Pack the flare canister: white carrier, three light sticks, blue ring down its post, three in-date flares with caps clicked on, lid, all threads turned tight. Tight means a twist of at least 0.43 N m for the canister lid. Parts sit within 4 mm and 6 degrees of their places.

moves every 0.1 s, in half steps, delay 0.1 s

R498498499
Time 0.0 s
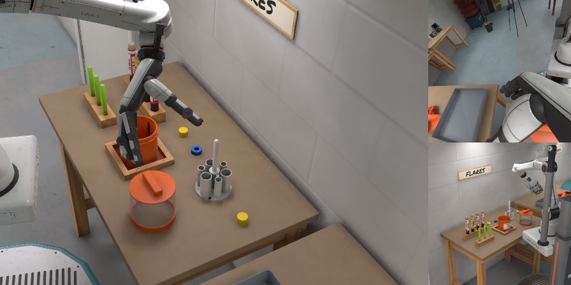C541 R481704490559560446419540457136t521485675i530648677m506649678r482650673l460647646e374633516

R498504499
R499518498e500518500
R500536500e500536500
R498546501e500544500
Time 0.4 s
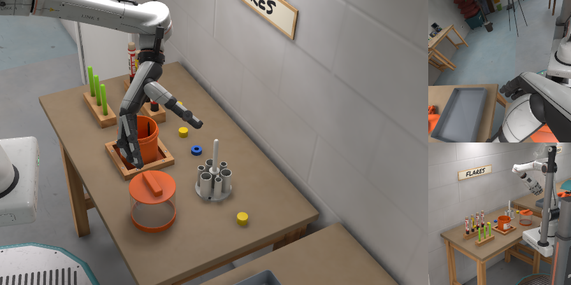C541 R481707489559560446419540457136t521484675i530648677m506649678r482650673l460647646e374635516

R498548499e500542500
R499546498e500542500
R499540498e500542500
R498532501e498540499
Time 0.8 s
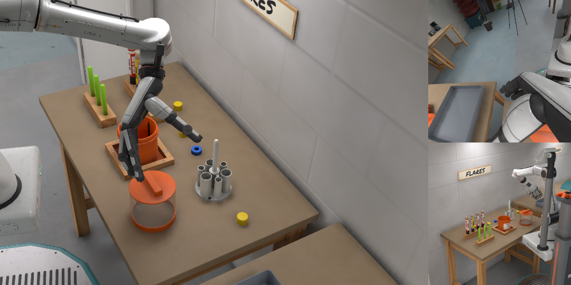C541 R482718489559560446419540457136t521484675i530648677m506649678r482650673l460647646e374644516

R498520501e496534499
hold
hold
hold
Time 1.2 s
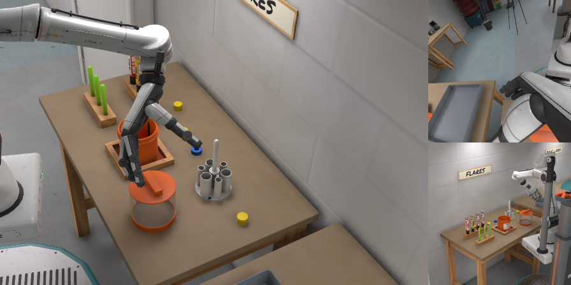C541 R482721490559560446419540457136t521484675i530648677m506649678r482650673l460647646e374651516

hold
hold
R500500500498492501500t500505501i500495501m500495500r500495500l500497502
R501500504497484503500t500510501i500490501m500489500r500490500l500492504
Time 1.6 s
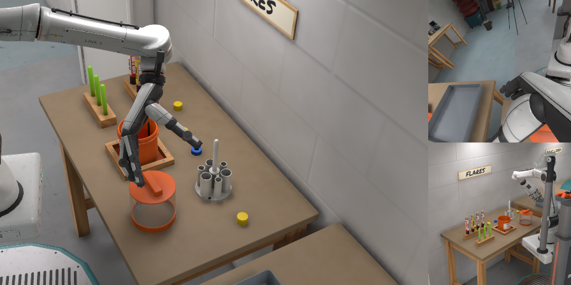C541 R482721490559560446419540456136t521485675i530648677m506649678r482650673l460647646e374651516

R502500508494476506500t500511501i500487501m500488500r500488500l500492504
R505500509492470507500t500512500i500489500m500488500r500488500l500494503
R505500509490466507500t500512500i500489500m500488500r500488500l501496502
R504500511490466509500t500512500i500490500m500488500r500488500l501495502
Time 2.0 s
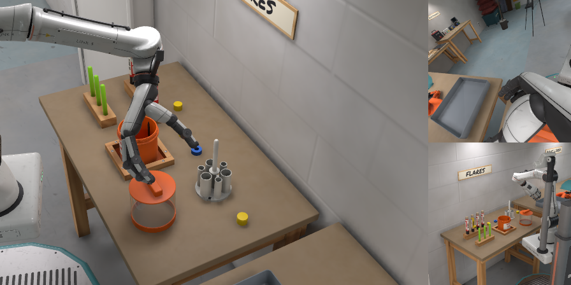C541 R483722492566560455428533439112t522500677i530632678m506634678r482634673l460638651e369650516

R505500511490466509500t500513500i500489500m500488500r500488500l501493503
R507500510490466507500t500512500i500489500m500488500r500488500l500493503
R505500511490466507500t500510500i500489500m500488500r500488500l500490503
R506498513490466507500t500510500i500489500m500488500r500488500l500490502
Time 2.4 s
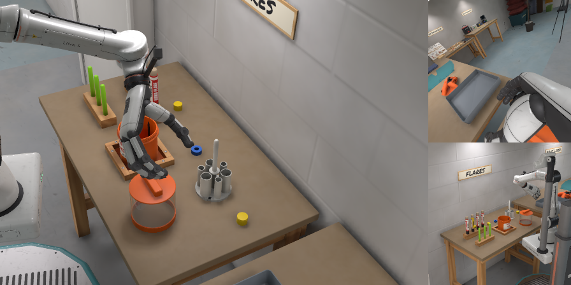C541 R485722495573561469446524419081t521516677i530618678m506618678r482618673l461630654e362649514

R508500512488468508500t500509500i500488500m500488500r500488500l500489500
R508500512488468508500t500509500i500488500m500488500r500488500l500490499
R508500512488468508500t500509500i500489500m500490500r500490500l500490499
R508500512486468509500t500509500m500495500r500495500l500488500
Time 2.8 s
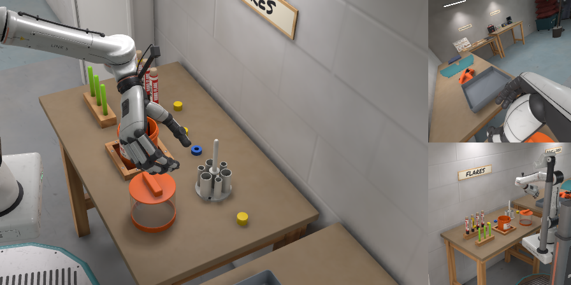C541 R487722499575564482467513407054t521527677i530602678m506602678r482602673l461614655e356649511

R510500512485468507500t500503499i500496499r500497500l500488500
R510500514485468507500t501518496i500488497m500493498
R510498514485468507500t500502500i500499500m500499500l500498500
R510500514485468507500t500509498i500496499m500497499l500499500
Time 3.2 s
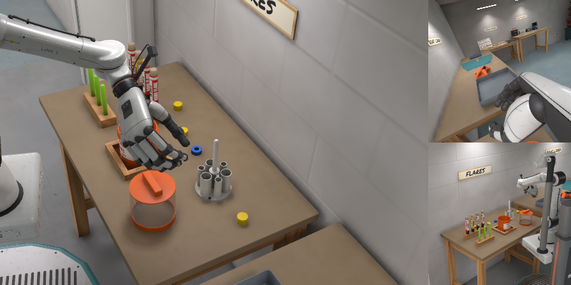C541 R490723503574567493491500400031t522541675i530591677m506595677r482598673l461601655e351649510

R510500514483468507500t499494502i500506501m500503501
R511500515483468507500
R511498515483470507500
R511498515483470507500
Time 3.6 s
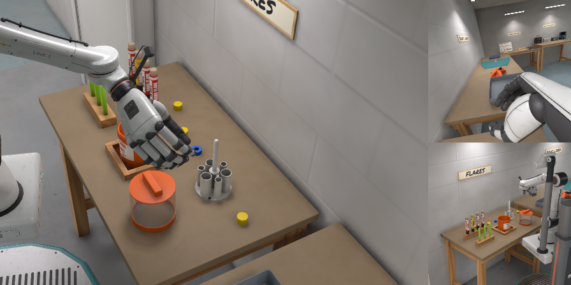C541 R492723507571571503516488402039t521537676i530596678m506597678r482598673l461601655e347650509

R511500515481470506500
R511500515481470506500
R514500517481470506500
R514498517481470506500
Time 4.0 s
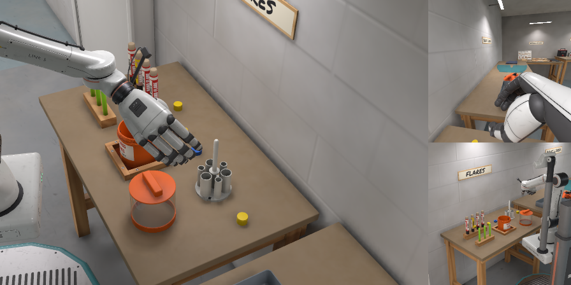C541 R495724511565575508539476411040t521536677i530597678m506597678r482598673l461601655e344650508

R512500517481470506500
R511500515481470506500
R512500517480472504500
R514498517480472504500
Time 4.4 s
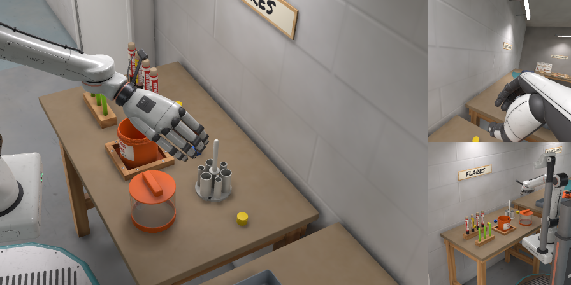C541 R498724515559580511559466427040t521536677i530597678m506597678r482598673l461601655e343650509

R514500519480470504500
R512500517480470504500
R512500517480472504500
R512498519478472503500
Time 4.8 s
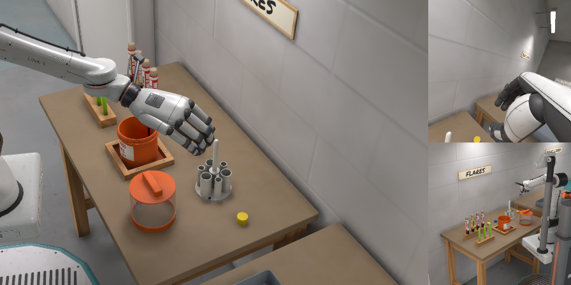C541 R500725519554584510575458448040t521536677i530597678m506597678r482598673l461601655e344650510

R512498517478472503500
R512500517480472502500
R512500519480470502500
R512500519480472502500
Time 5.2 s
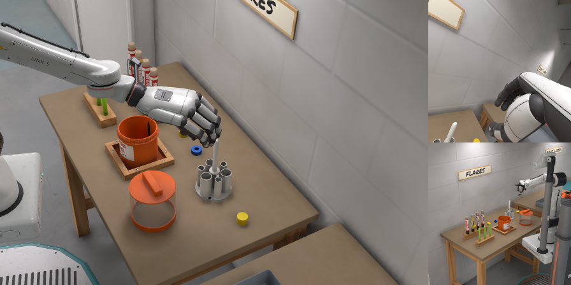C541 R503725523550586507585454474040t521536677i530597678m506597678r482598673l461601655e346650510

R512498517480472502500
R510498518480472502500
R510498520480470502500
R512498519479470500500
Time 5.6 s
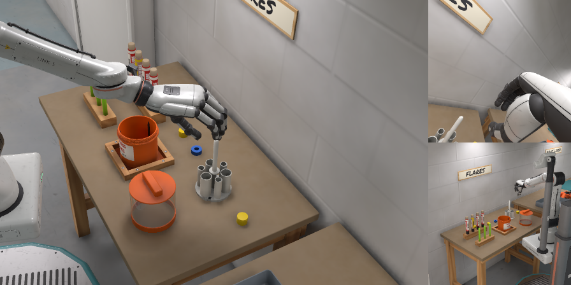C541 R506726527547588503588453501040t521536677i530597678m506597678r482598673l461601655e350649511

R510500518479472500500
R510500518479470500500
R510500518479470500500
R512502517481472500500
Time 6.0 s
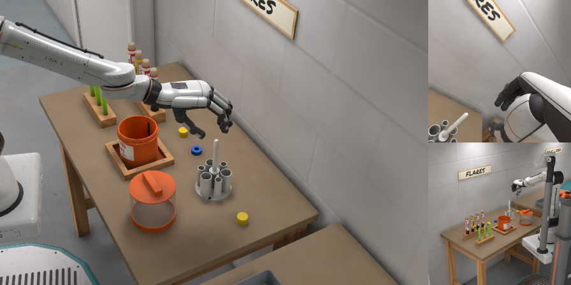C541 R508727531546589499585456529040t521536677i530597678m506597678r482598673l461601655e354649512

R509504516482470501500
R509506516482470501500
R507508517481470500500
R507510515481470500500
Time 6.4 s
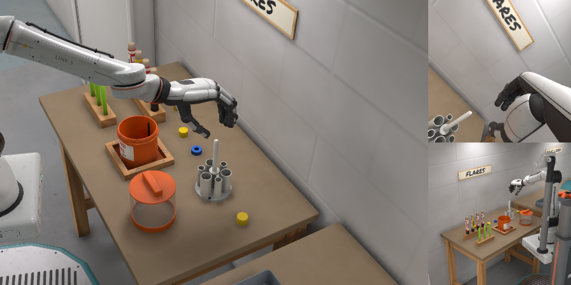C541 R510728535546589495576464554040t521536677i530597678m506597678r482598673l461601655e360649512

R508510512481470500500
R508512512481470500500
R506512513481470500500
R506512513483470499500
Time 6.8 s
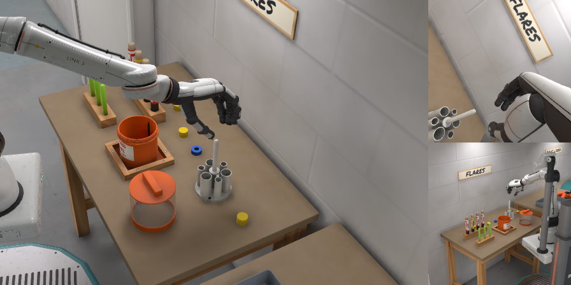C541 R512731538547588492561473575040t521536677i530597678m506597678r482598673l461601655e366650512

R505514511483468499500
R505516509484468501500
R505516509484468501500
R505516509483470499500
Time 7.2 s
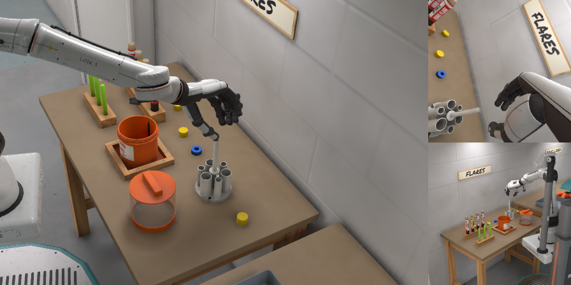C541 R514734541550586492541485590040t521536677i530597678m506597678r482598673l461601655e373651512

R503516510483470499500
R502516508483468499500
R501512504487474500500
R501508502492482500500
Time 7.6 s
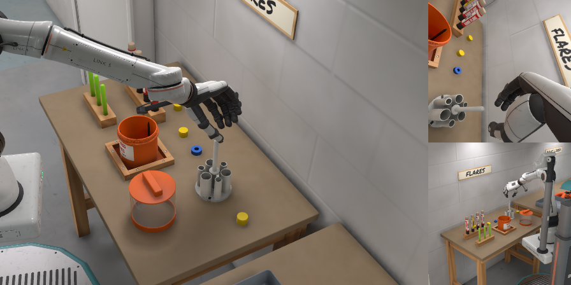C541 R515738543552585493518497598040t521536677i530597678m506597678r482598673l461601655e381652512

hold
R500500500
R498498501500500500500
hold
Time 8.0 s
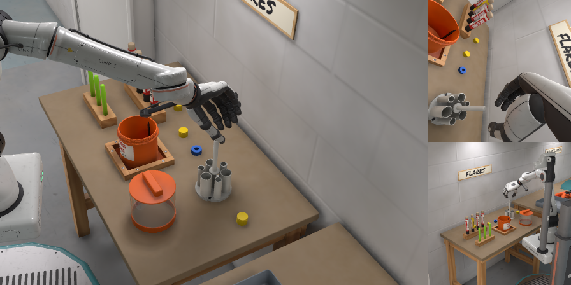C541 R515739543552585493513500599040t521536677i530597678m506597678r482598673l461601655e383653512

R496498499
R489506504
R480514508
R478514511
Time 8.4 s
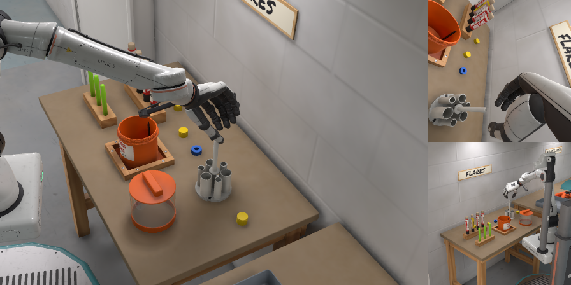C541 R514740544552585493512500599040t521536677i530597678m506597678r482598673l461601655e383653512

R480514508t500503500i500499500m500497500r500497500l500497500
R487528504t500509500i500493500m500492500r500492500l500492500
R496542499t500512500i500489500m500488500r500488500l500488500
R499546498t500512500i500489500m500488500r500488500l500488500
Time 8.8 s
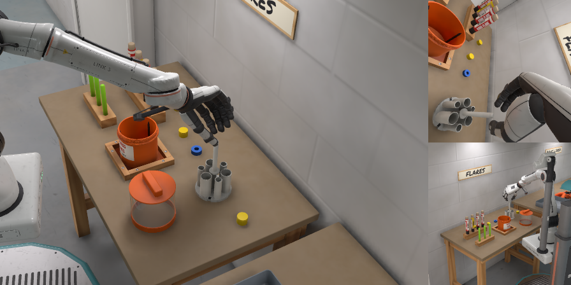C541 R511746546553585493512500599029t521542677i530593678m506592678r482592673l461595655e381652513

R498542499t500506500i500492500m500498500r500495500l500495500
R498528499t501503499i500499500m500499500r500496500l500496500
R498516501t501508498i500497499m500497499r500497500l500497500
Rt501512496i500495498m500494498r500495500l500495500
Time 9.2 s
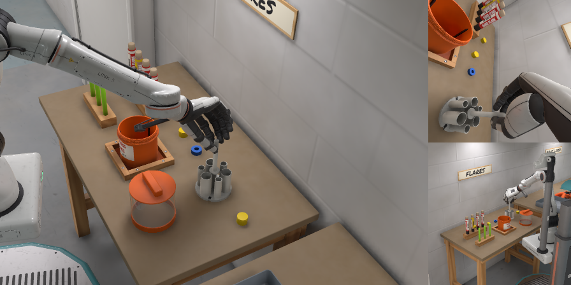C541 R511754545553585493513500599013t521550676i530584678m506585678r482583673l461586655e384653513

Rt501510497m500496499l500497500
Rm500497499
hold
Rm500496499
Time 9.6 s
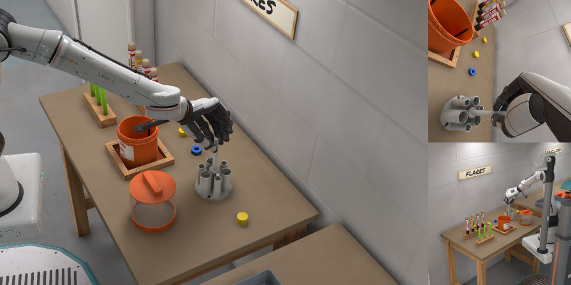C541 R511754546552585493512500599006t522556675i530582677m506583678r482579673l461582655e384653513

Rt500506498i499496499
Rl500499500
Rr500499500
Rt500507498i500496499
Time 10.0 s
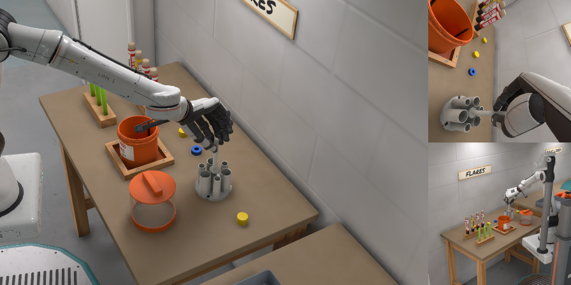C541 R511754546552585493512500599005t522555675i529582677m505582678r482579673l461581655e384653513

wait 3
R497496497
hold
Rt499507498i500495499m501495498l500499500
hold
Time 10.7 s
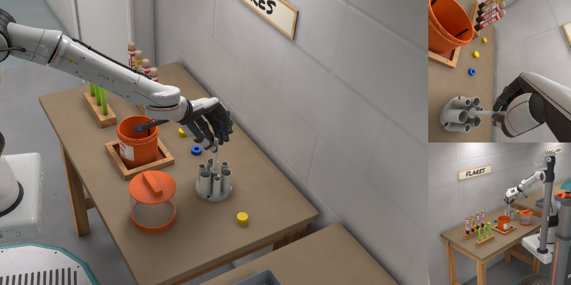C541 R511754545552585493512500599005t522556675i530581677m505582678r482578673l461581655e384653513

hold
R496478499501496498500
R494458500501490498500
R487436500501486496500
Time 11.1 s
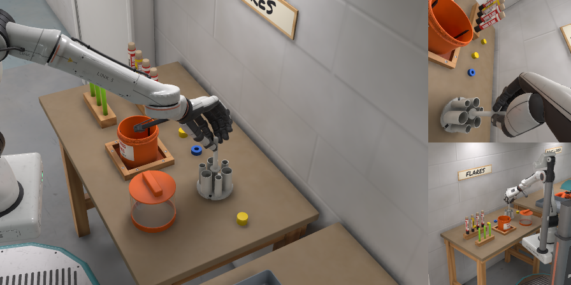C541 R510751546553584495510500599005t522555675i530580677m506582678r482578673l461580655e384653513

R476426505503482495500
R460424512502476493500t499509498m500495498r500499500l500499500
R443430519502474493500
R426440525502474493500
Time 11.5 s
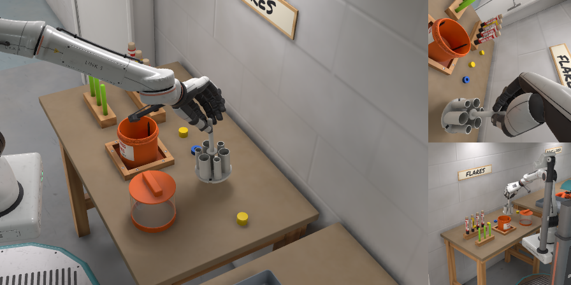C541 R504736548558582504495498600005t522555676i530580677m506582678r482577673l461580655e377651512

R415450530502474493500
R413458531503474495500
R414460533503476495500
R412460533503474495500
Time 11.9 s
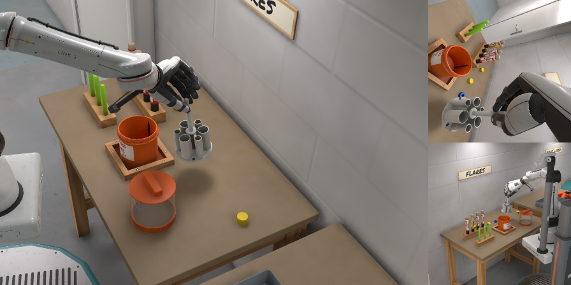C541 R487725555560578517476498597004t522556676i530580677m506582678r482577673l461579655e362649512

R412460533503474495500
R410464534503474495500
R410472534503474495500
R408484534503472495500
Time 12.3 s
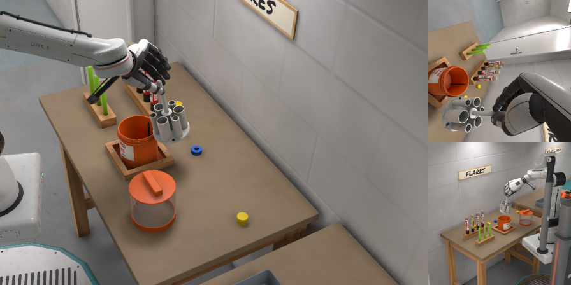C541 R467717563560574529458499591004t522556676i530580677m506582678r482577673l461579655e347650511

R409492536503472495500
R418502531503476497500
R433510527503480497500m500493497r500499500
R450510520504484499500
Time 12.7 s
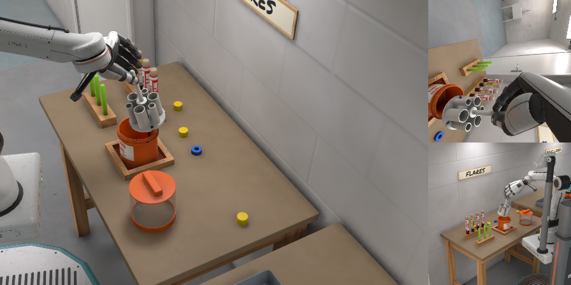C541 R449716571558571540442500582004t522556676i530580677m506582678r482577673l461579655e334652510

R466508512502488499500
R483506507
hold
hold
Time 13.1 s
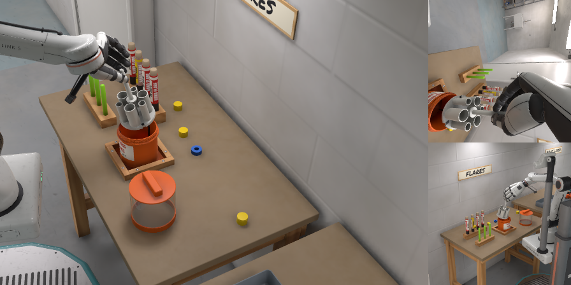C541 R443718574556570545437501578004t522556676i530580677m505582678r482576673l461579655e330653508

hold
hold
R499498498
hold
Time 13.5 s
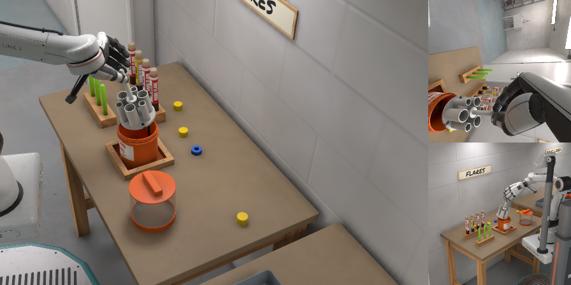C541 R443718574555570545437500578004t522556676i530580677m505582678r482576673l461579655e330653508

R501498498
hold
hold
hold
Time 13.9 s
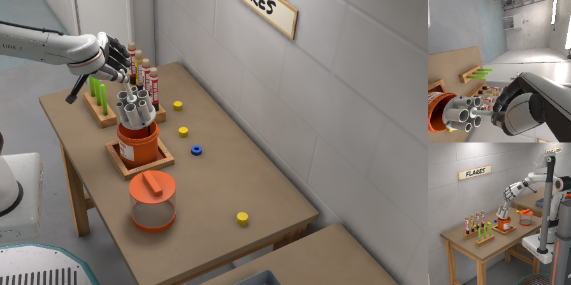C541 R443718574555570545437500578004t522556676i530580677m505582678r482576673l461579655e331653508

R502502493500498500500
R502506487500496500500
R504506486502496499500
R504506486500496500500
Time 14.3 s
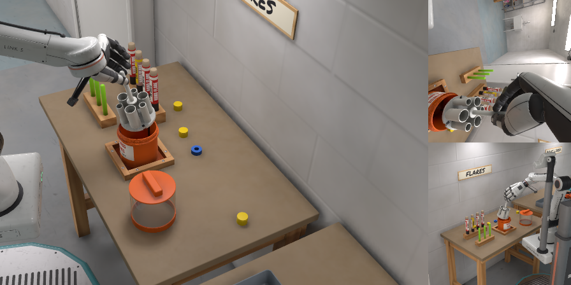C541 R443719572555570546435500576004t522556676i530580677m505582678r482576673l461579655e332653509

R506506486500496500500
R507508488500496500500
R504512493
R501516496
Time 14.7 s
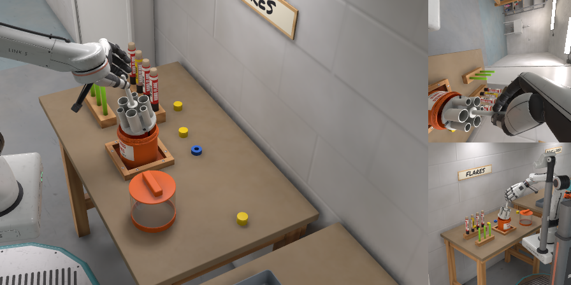C541 R444720570553570548433500574004t522556676i530580677m505581678r482576673l461579655e334652510

R497514497
R494510494
R490504488
R490500486498498501500
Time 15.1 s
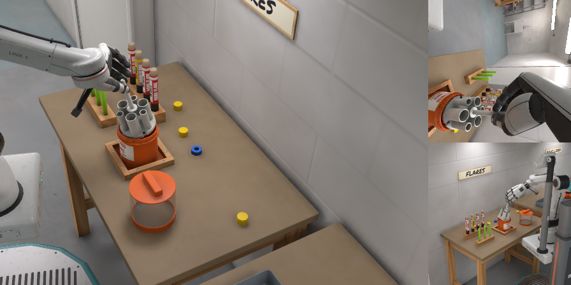C541 R443723569553570548433500575004t522556676i530580677m505581678r482576673l461579655e335652511

R496498493495498504500
R502496501492500507500
R512496513485500511500
R517498522480500517500
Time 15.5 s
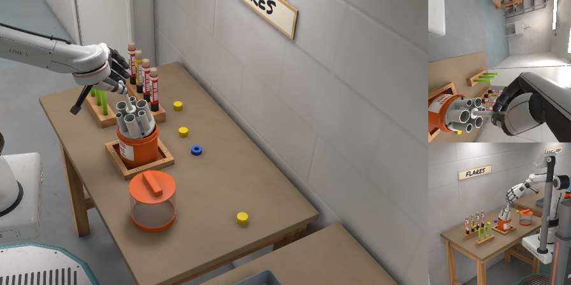C541 R443723568550574544433501574004t522556676i530580677m505581678r482576673l461579655e335652511

R521500527480502517500
R523500527480500517500
R520500525481500514500
R519502521485500513500
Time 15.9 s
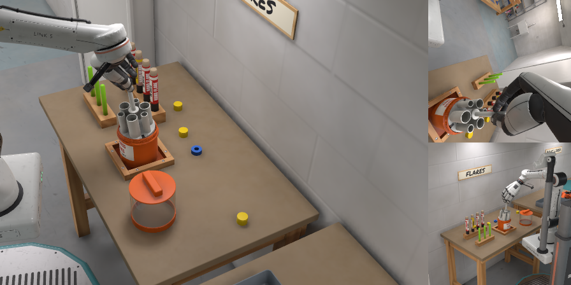C541 R447724573539587531432505574003t522556676i530579677m505581678r482576673l461579655e347650510

R514500517495500506500t498509496
R509498510505500496500
R503498503
hold
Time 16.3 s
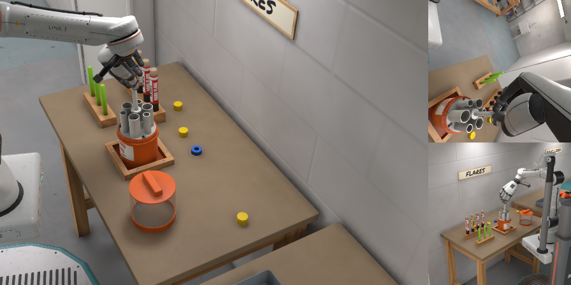C541 R450725576537589528432505573003t522556675i530579677m505581678r482576673l461579655e354649511

hold
R499496502500492500500
R500496506500486500500
R502502506500488500500
